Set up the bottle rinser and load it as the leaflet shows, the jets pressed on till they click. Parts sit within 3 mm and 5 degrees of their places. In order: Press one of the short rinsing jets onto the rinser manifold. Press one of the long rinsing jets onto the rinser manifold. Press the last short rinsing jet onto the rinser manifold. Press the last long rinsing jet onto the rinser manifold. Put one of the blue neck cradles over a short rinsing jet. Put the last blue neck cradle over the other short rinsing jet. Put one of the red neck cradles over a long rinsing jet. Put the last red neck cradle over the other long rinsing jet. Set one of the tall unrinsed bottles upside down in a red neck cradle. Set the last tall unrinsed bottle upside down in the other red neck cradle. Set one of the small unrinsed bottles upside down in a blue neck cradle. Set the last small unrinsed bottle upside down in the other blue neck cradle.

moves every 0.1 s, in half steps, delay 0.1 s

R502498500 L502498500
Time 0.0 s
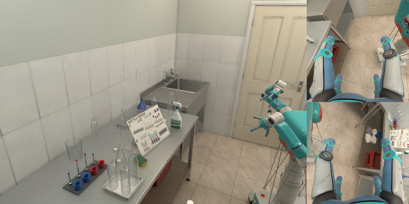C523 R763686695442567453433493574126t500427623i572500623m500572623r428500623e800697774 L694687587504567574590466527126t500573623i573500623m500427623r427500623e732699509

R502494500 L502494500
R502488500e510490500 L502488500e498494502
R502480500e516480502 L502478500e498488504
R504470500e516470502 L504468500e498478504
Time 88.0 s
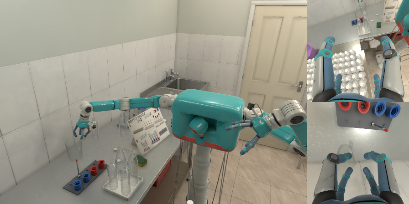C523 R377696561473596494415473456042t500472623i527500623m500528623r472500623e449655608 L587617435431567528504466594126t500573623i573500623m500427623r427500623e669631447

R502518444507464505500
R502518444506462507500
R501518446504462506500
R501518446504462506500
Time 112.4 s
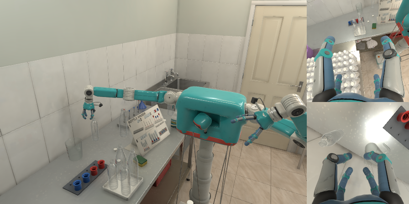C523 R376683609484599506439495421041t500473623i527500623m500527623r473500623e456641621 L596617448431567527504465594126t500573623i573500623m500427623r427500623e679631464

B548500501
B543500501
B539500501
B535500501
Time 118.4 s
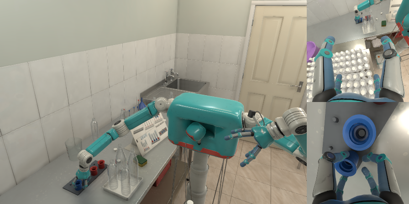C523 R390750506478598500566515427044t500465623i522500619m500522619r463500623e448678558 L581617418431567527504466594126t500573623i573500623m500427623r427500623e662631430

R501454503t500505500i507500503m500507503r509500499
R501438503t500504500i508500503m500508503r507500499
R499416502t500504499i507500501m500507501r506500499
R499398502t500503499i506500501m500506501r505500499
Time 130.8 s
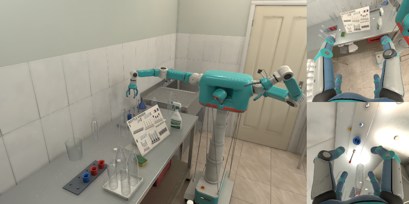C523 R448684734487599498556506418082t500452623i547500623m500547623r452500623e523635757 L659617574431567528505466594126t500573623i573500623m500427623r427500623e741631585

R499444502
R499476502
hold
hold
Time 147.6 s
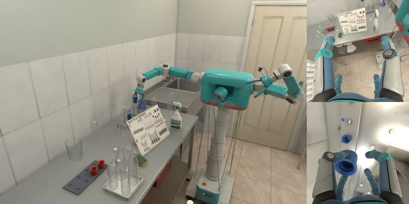C523 R463694723482598504545512412055t500463623i532500622m500532622r462500623e528630766 L665617586431567528504466594126t500573623i573500623m500427623r427500623e747631598

R479550595499512497500t500511497i490500497m500490497r516500496
R481554590500512500500t500508498i497500499m500497499r513500497e503508512
R482558582500512500500t500505499i503500501m500503501r510500498e501520507
R487552560500512500500t500504500i507500502m500507502r508500499
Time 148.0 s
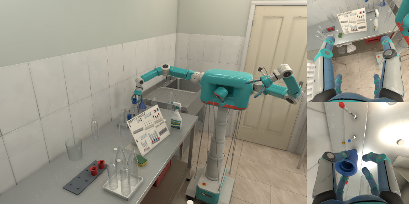C523 R459705743484599505537511408045t500465623i523500620m500523620r463500623e530631770 L665617586431567528504466594126t500573623i573500623m500427623r427500623e747631598

R493544536498508499500t500503500i507500502m500507502r506500499
R497526516500504500500t500503500i506500502m500506502r505500500
R500510504i504500501r504500499
Rt500505499i499500500m500499500r507500499
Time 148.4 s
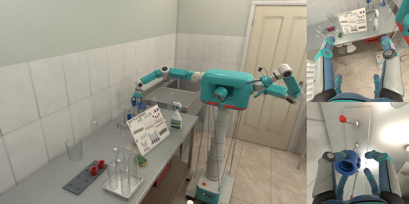C523 R457715752485599506531510406054t500463623i531500623m500531622r463500623e529637770 L665617586431567528504466594126t500573623i573500623m500427623r427500623e747631598

Rt500506499i497500499m500497499r509499498
Rt500507499i496500499m500496499r510499498
R499504502497500497500t500506499i498500499m500498499
R498512504492500492500t500504499i501500500m500501500r507499498
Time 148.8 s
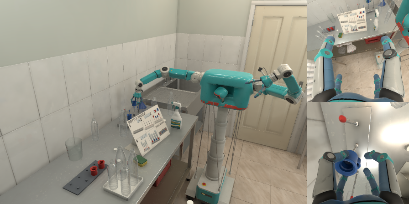C523 R457715752485599506531510406051t500464623i529500622m500529622r463500623e529637770 L665617586431567528504466594126t500573623i573500623m500427623r427500623e747631598

R498532504492500492500t500503500i503500501m500503501r506499499
R498550504493500495500t500502499i504500501m500504501r505499499
R499564502
R500568500t500504499i501500500m500501500r506499499
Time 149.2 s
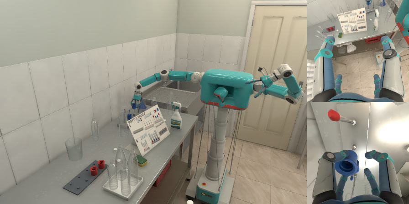C523 R456721752489599501531504405054t500463624i531500622m500531622r463500623e528645768 L665617586431567528504466594126t500573623i573500623m500427623r427500623e747631598

R502562501t500508499i495500499m500496499r510499498
R502550501t500512498i490500497m500490497r516499496
R502538501t500512497i488500496m500488496r518499495
R501528503t500508498i496500499m500495499r514499497
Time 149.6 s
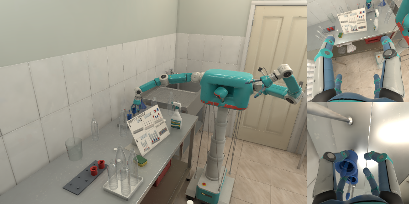C523 R456735752489599501532504405050t500464623i528500621m500528621r463500623e528655763 L665617586431567528504466594126t500573623i573500623m500427623r427500623e747631598

R499520502t500506499i503500501m500503501r511499498
R500518500t500504499i507500502m500507502r508499498
R500516500t500503499i508500502m500508502r506499499
R500514500t500503500i506500502m500507502r505499499
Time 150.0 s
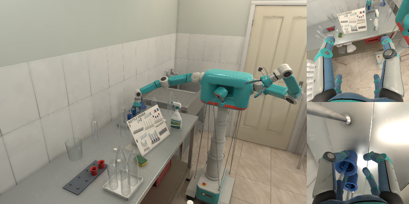C523 R456741752489599501532504405049t500464623i527500621m500527621r463500623e528660760 L665617586431567528504466594126t500573623i573500623m500427623r427500623e747631598

R500508500t500503499i505500501r504499499
Rt500505499i499500500m500499500r508499499
R502498501t500508499i495500499m500495499r511499498
R501498503t500510498i491500498m500491498r515499497
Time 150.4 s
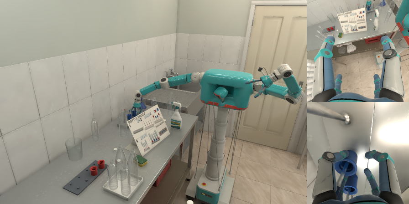C523 R456743752489599501532504405054t500463623i531500622m500531622r463500623e528663758 L665617586431567528504466594126t500573623i573500623m500427623r427500623e747631598

Ri494500498m500494498r513499497
Rt500507499i500500499m500499500r510499498
Rt500505499i503500501m500503501r507499499
Rt500502500i502500501m500502501r503500500
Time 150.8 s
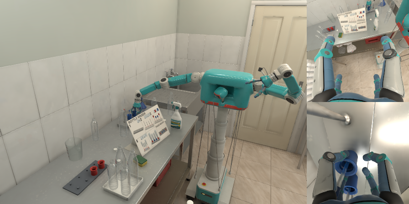C523 R456743752489599501532504405047t500464623i524500620m500524621r464500623e528663758 L665617586431567528504466594126t500573623i573500623m500427623r427500623e747631598

Rt500499500i499500500m500500499r499500500
Rt500498500i501500500m500501500r499500500
Rt500498500i502500500m500503500r498500500
Rt500497500i504500500m500504500r497500500
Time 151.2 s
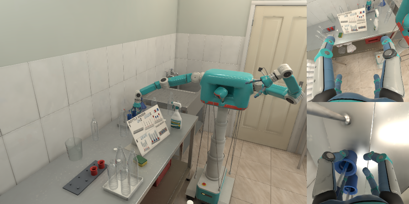C523 R456743752489599501532504405051t500462623i526500621m500526621r461500623e528663758 L665617586431567528504466594126t500573623i573500623m500427623r427500623e747631598

Rt500490499i516500501m500516501r490500499
Rt500489500i518500502m500518502r489500500
Rt500494500i515500502r494500500
Rt500499500m500509501
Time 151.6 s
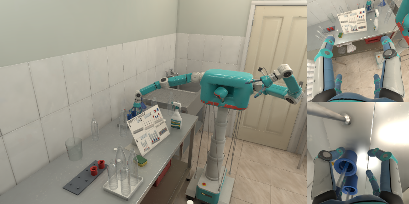C523 R456743752489599501532504405076t500452623i541500623m500541623r452500623e528663758 L665617586431567528504466594126t500573623i573500623m500427623r427500623e747631598

Ri504500500m500504500
hold
Rm500501500
hold
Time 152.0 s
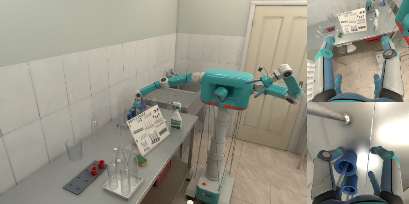C523 R456743752489599501532504405081t500452623i547500623m500547623r452500623e528663758 L665617586431567528504466594126t500573623i573500623m500427623r427500623e747631598

R501496503
R501484503
R504468502
R506444502
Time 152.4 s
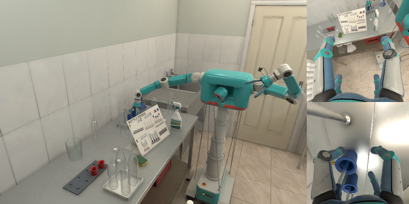C523 R456741752489599501532504405082t500452623i547500623m500547623r452500623e528662759 L665617586431567528504466594126t500573623i573500623m500427623r427500623e747631598

R506424502
R506406501
R504394500
R502386501
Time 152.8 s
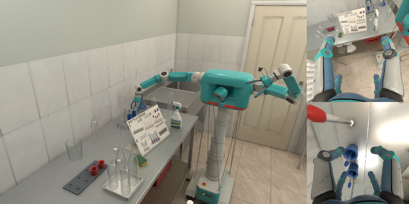C523 R457724752489599501532504405082t500452623i547500623m500547623r452500623e529649768 L665617586431567528504466594126t500573623i573500623m500427623r427500623e747631598

R499386502e503420508
R499388502e506422501
R499388502
R501390503
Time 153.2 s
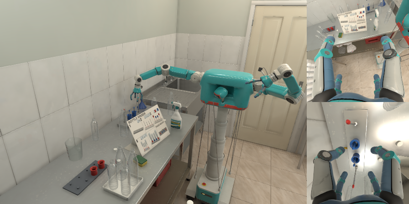C523 R457704752489599501531504405082t500452623i547500623m500547623r452500623e530631770 L665617586431567528504466594126t500573623i573500623m500427623r427500623e747631598

R501390503
R501404503
R499420502 L499498502
R500452500
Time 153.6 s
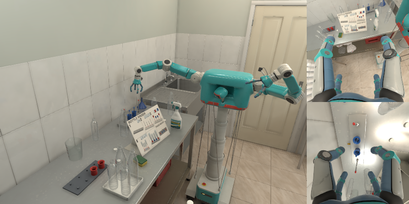C523 R457681752489599501531505405082t500452623i547500623m500547623r452500623e532619770 L665617586431567528504466594126t500573623i573500623m500427623r427500623e747631598

R499480502
hold
hold
hold
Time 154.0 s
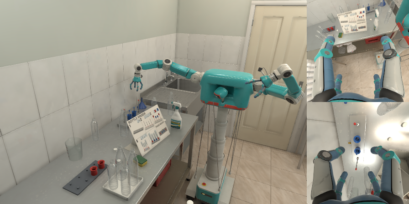C523 R457675752489599501531504405082t500452623i547500623m500547623r452500623e533618769 L665617586431567528504466594126t500573623i573500623m500427623r427500623e747631598

hold
R501498498 L502496501 B501500499
B505500499
B511500499
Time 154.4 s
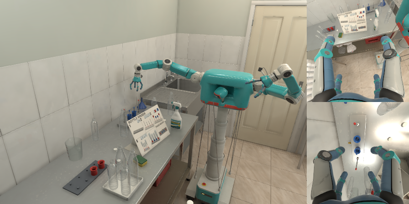C523 R457675752489599501531504405082t500452623i547500623m500547623r452500623e533618769 L665617586431567528504466594126t500573623i573500623m500427623r427500623e747631598

B519500499
R499500497 B526500499
B532500499
B538500499
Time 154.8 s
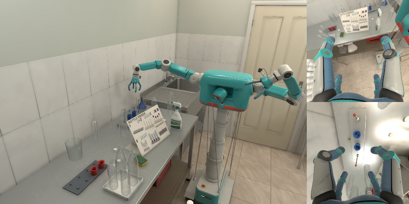C523 R453676744489599501531504405082t500452623i547500623m500547623r452500623e529618762 L661617578431567528504466594126t500573623i573500623m500427623r427500623e743631591

B545500499
B550500499
L499500497 B556500499
B561500499
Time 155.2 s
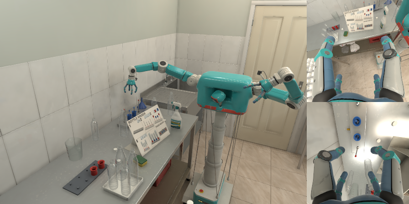C523 R444676726489599501531504405082t500452623i547500623m500547623r452500623e521618746 L652617560431567528504466594126t500573623i573500623m500427623r427500623e735631575

B564500499
B567500499
B571500500
B572500500
